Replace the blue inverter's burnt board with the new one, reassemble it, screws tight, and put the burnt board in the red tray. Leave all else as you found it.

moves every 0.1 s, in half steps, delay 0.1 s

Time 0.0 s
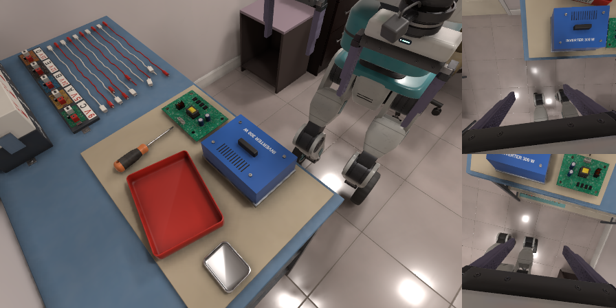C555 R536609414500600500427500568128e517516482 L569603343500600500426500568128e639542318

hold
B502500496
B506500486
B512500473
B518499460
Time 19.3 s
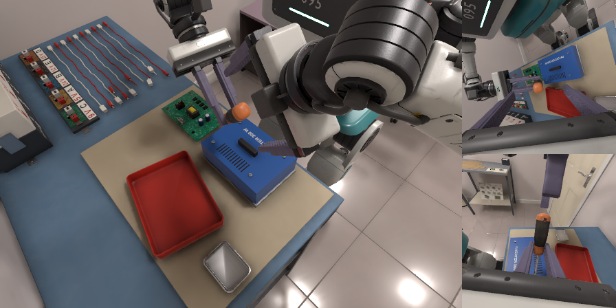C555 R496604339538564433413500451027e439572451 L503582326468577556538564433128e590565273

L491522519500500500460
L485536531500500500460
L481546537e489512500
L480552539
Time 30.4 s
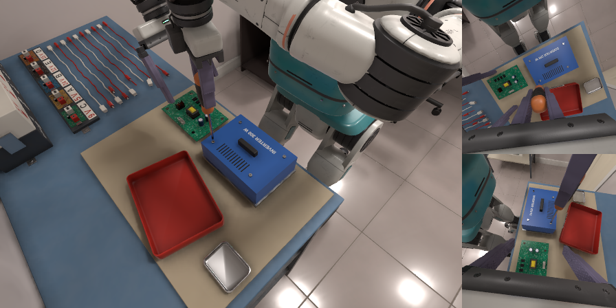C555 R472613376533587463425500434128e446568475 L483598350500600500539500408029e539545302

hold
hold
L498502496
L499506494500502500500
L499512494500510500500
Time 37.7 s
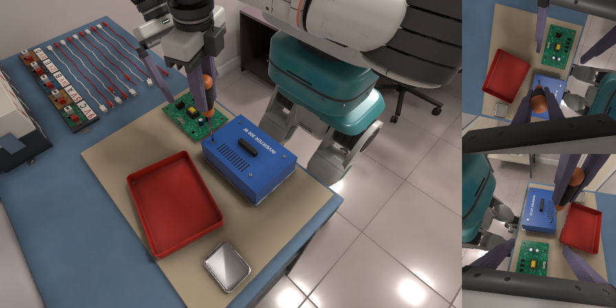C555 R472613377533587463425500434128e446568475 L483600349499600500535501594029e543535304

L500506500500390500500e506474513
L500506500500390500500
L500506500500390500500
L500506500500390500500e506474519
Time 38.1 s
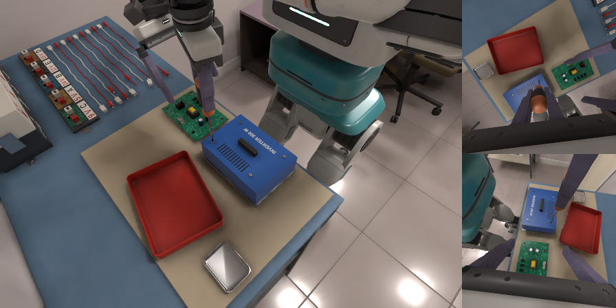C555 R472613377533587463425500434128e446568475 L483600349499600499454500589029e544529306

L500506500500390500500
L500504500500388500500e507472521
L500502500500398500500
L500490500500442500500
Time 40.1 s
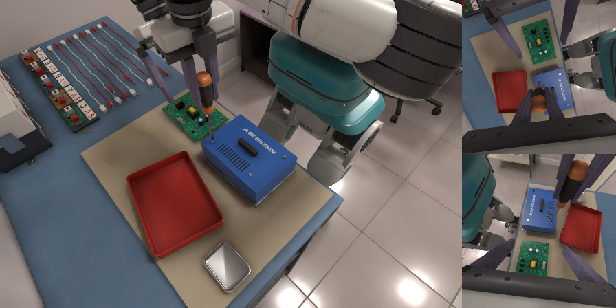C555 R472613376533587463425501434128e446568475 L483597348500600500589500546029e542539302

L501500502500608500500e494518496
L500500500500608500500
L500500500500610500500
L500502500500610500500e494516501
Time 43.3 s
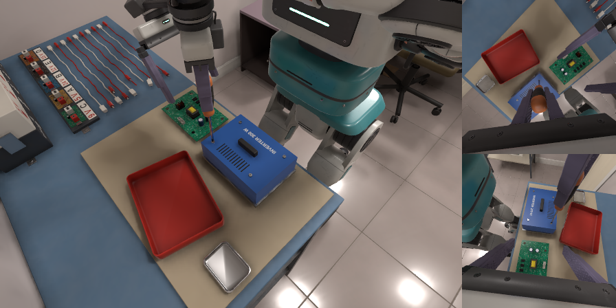C555 R472613377533587463425501434128e446568475 L483599349499600499476500597029e545528307

L500506500500390500500e505472522
L500506500500390500500
L500506500500390500500e507472525
L500502500500398500500
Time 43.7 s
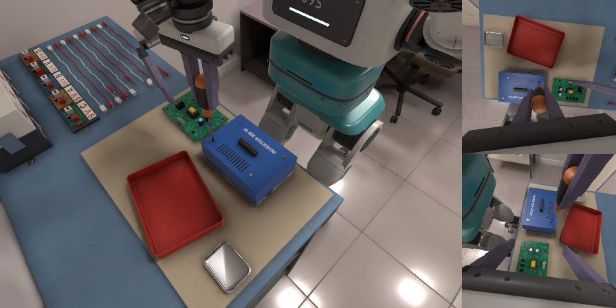C555 R472613377533587463425500434128e446568475 L483599349500600499412500548029e547522311

L500492500500440500500
L500480500500494500500
L500480500500550500500e501504493
L502492499500590500500e495518483
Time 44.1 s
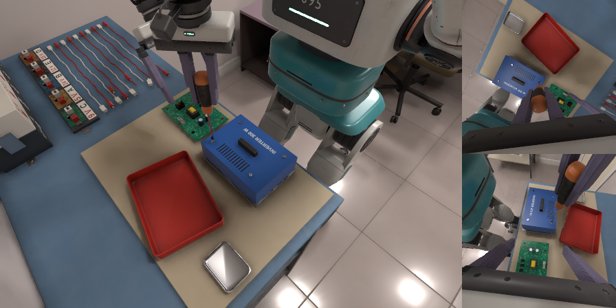C555 R472613377533587463425501434128e446568475 L483597349500600499403500522029e548518314

L500500500499606498500e492526477
L499502498499608498500
L500502500500608500500e491528480
L500500500500608500500
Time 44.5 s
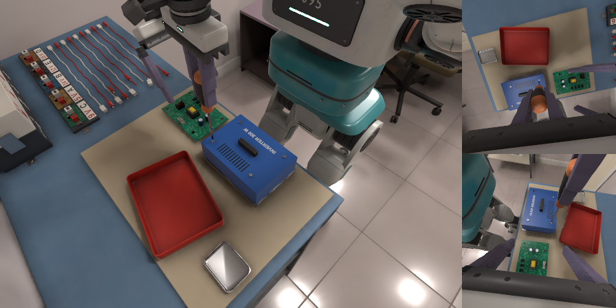C555 R472613376533587463425500434128e446568475 L483597349500600499448501586029e546524310

L500500500500608500500e493526483
L500502500500608500500
L500502500500608500500e493524488
L500500500500608500500
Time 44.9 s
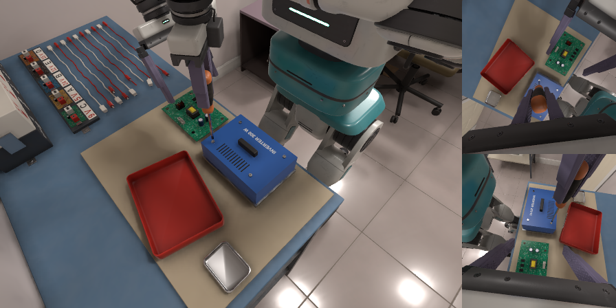C555 R472613377533587463425500434128e446568475 L483597349499600500529500596029e545530305

L500500500498610501500
L500500500498610501500e492522492
L500500500499608498500
L498500501500608500500e493520494
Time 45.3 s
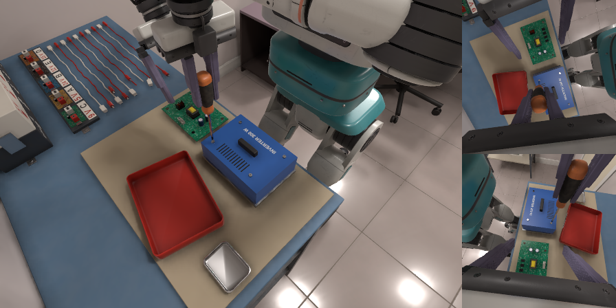C555 R472613377533587463425501434128e446568475 L483597348499600500591501542029e543535303

L498502501500608500500
L502502499500608500500
L501502502500610500500e494518496
L500500500500610500500
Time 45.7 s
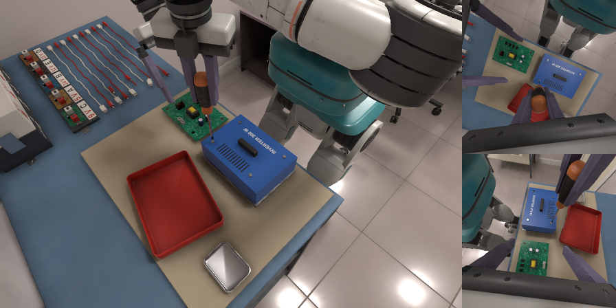C555 R472613377533587463425500434128e446568475 L483597349500600501592500461029e541541302

L500500500500608500500
L501502502500608500500e495518498
L500500500500608500500
L500500500500602500500
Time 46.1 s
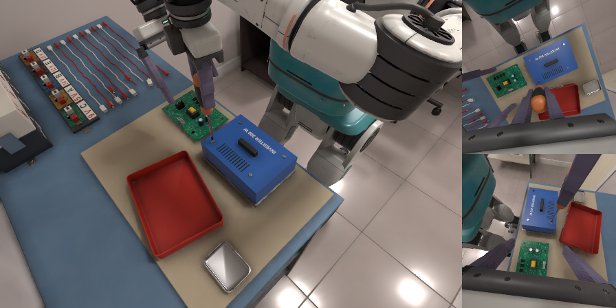C555 R472613376533587463425501434128e446568475 L483598349500600501543501410029e540545302

L500500500500562500500e499508498
L500500500500520500500
L500500500500504500500
hold
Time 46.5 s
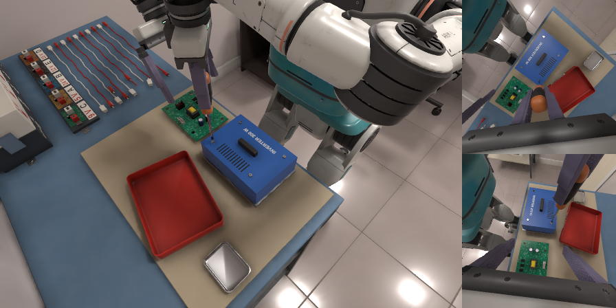C555 R472613377533587463425500434128e446568475 L483598349501600501495501400029e539547302

hold
L502510499500510500500
L500518500
L500512500500466500500
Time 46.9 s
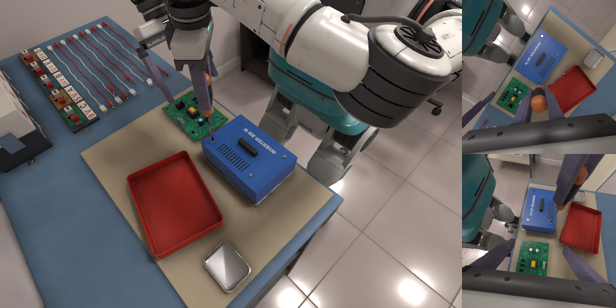C555 R472613377533587463425500434128e446568475 L483599349501600501490501400029e539547301

L500506500500418500500e504486500
L500506500500398500500
L500506500500392500500
L500506500500392500500e507482501
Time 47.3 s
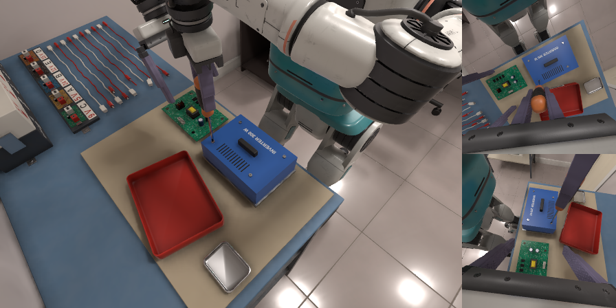C555 R472613377533587463425500434128e446568475 L483599349500600501548501412029e540546301

L500506500500392500500
L500506500500392500500
L497506499500392500500e504482505
L499504498500392500500
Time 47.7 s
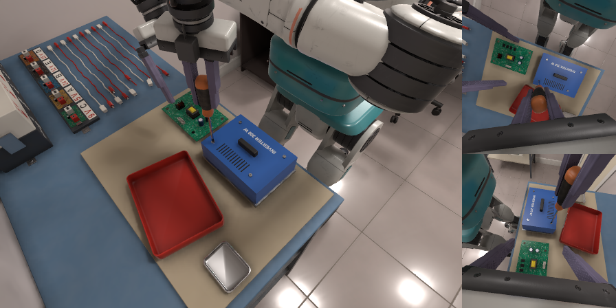C555 R472613377533587463425500434128e446568475 L483599349499600501597501475029e541542301

L499504498500392500500
L499504498500392500500e505478507
L499504498500392500500
L500504500500392500500e507474510
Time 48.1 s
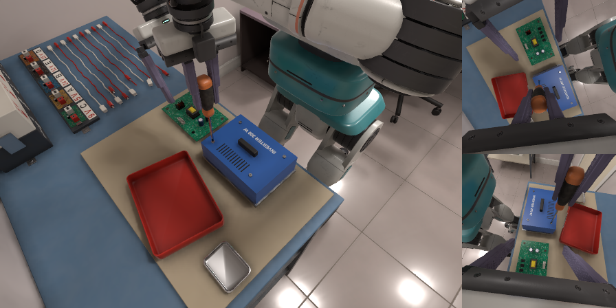C555 R472613377533587463425500434128e446568475 L483599349499600500584501553029e542538302

L500504500499392498500
L500504500499392498500
L500504500500392500500e506474513
L502504499500392500500
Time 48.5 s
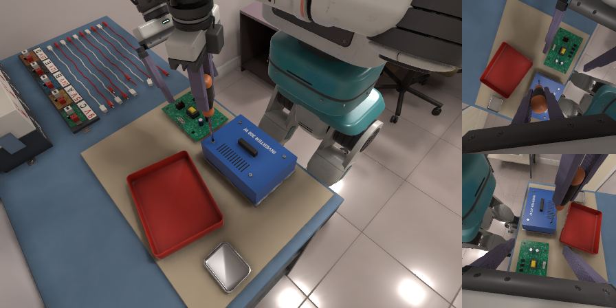C555 R472613377533587463425501434128e446568475 L483599349499600500519501598029e544533304

L502504499500392500500e506474515
L500504500499392498500
L500504500499392498500e504474520
L502504499500392500500
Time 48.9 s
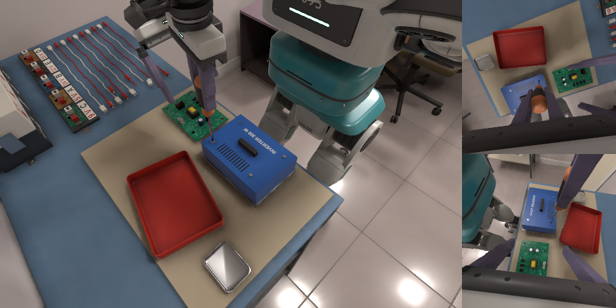C555 R472613377533587463425501434128e446568475 L483599349500600499441501581029e545527307

L502504499500392500500e509472520
L500504500502392499500
L500504500502392499500e505472526
L501504502500392500500
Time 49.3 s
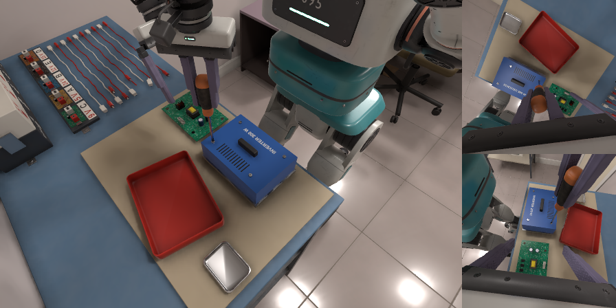C555 R472613377533587463425501434128e446568475 L483599348500600500401500512029e547521311

L501500502500402500500
L501478502500444500500
L504458505500490500500e512482512
L522466521500520500500e516482506
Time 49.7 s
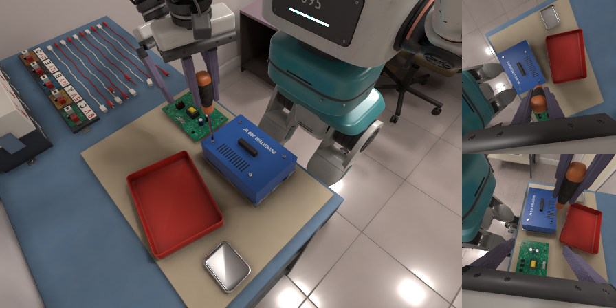C555 R472613376533587463425501434128e446568475 L483596349500600500409500458029e549516316

L543488538500534500500e520484500
L553500547499538498500e521486498
L554502549500538500500e516490497
L553502547502538499500e514492496
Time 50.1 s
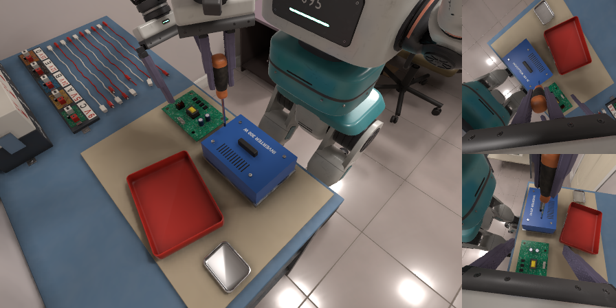C555 R472613377533587463425501434128e446568475 L492593357500600499402500482029e553512317

L550502544501542497500
L531502526501564497500
L510500509500588500500
L500500500500598500500e483532475
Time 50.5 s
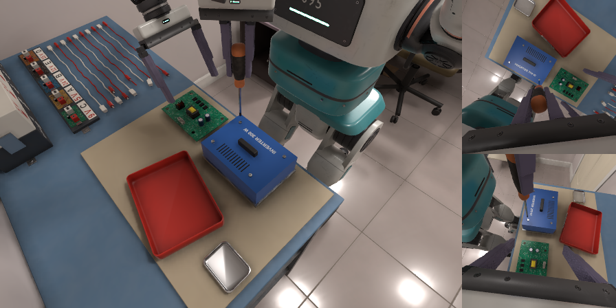C555 R472613377533587463425500434128e446568475 L501594365500600499401500517029e555512315

L499500498499600498500
L498500501499602498500e482532478
L498500501500602500500
L500500500500602500500
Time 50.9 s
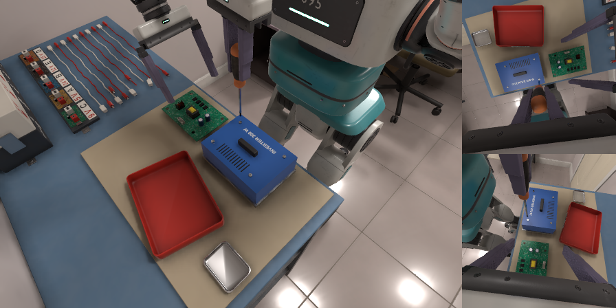C555 R472613376533587463425500434128e446568475 L501594365500600499449501586029e551519309

L502500499500602500500e485532485
L500500500500602500500
L500500500498602501500
L500500500498600501500e485530491
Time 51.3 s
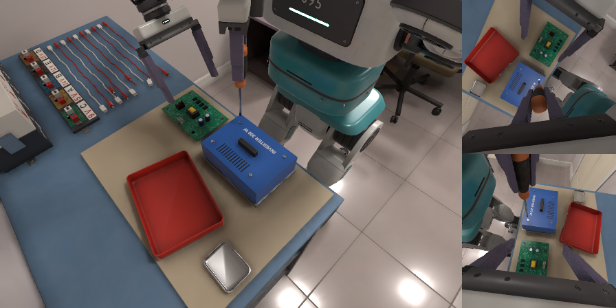C555 R472613377533587463425500434128e446568475 L501594364499600500525500597029e547527305

L500500500499602498500
L500500500499602498500e486528493
L500500500500602500500
L500500500500602500500
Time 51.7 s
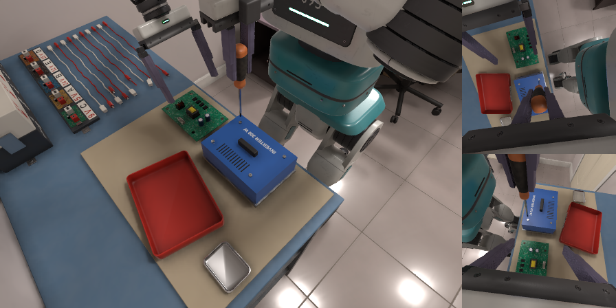C555 R472613377533587463425500434128e446568475 L501594364500600500581500559029e544534303

L500500500500602500500e488528497
L500500500498602501500
L501500502498602501500
L501500502500602500500e499504498
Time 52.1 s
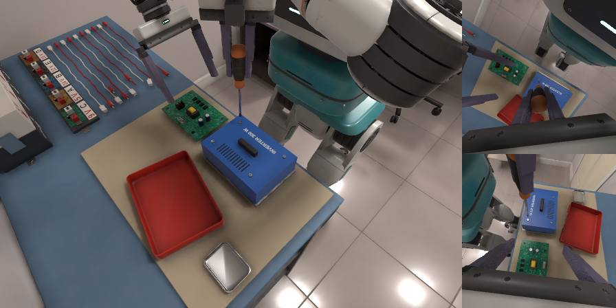C555 R472613377533587463425501434128e446568475 L501594364499600500597501474029e541541302

L500500500500594500500e504494498
L500500500500558500500
L500500500500520500500
hold
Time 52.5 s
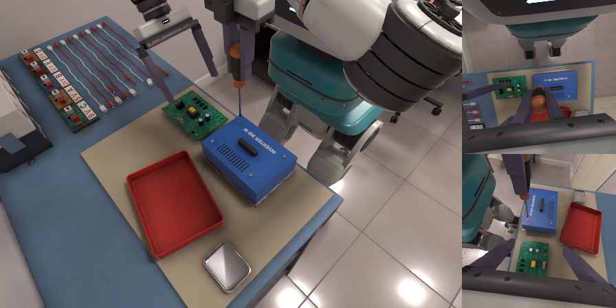C555 R472613376533587463425500434128e446568475 L501594365500600500570500428029e540542302

hold
hold
L500500500500536500500e502498499
L500500500500570500500e504490500
L500500500500580500500
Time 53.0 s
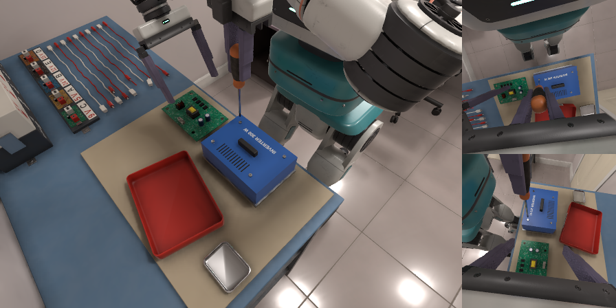C555 R472613377533587463425501434128e446568475 L501594365500600500560501420029e540542302

L500500500500582500500e497508499
L500500500500582500500e503494501
L500502500500578500500
L502518499500562500500e495516498
